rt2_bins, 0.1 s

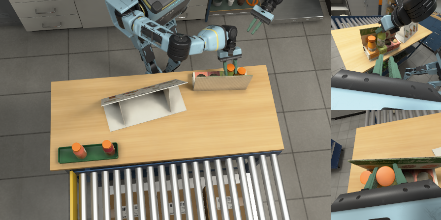R 529 14 163, 60 -31 -74, -46 -89 0, 39. L 441 234 219, 17 -87 -46, -98 -18 -2, 16. Base. Camera 967 -844 1897, -27 25 -93, 65 76 2

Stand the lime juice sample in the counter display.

0 128 128 118 128 128 128 187 128 128 128 128 128 128 218 128 128 128
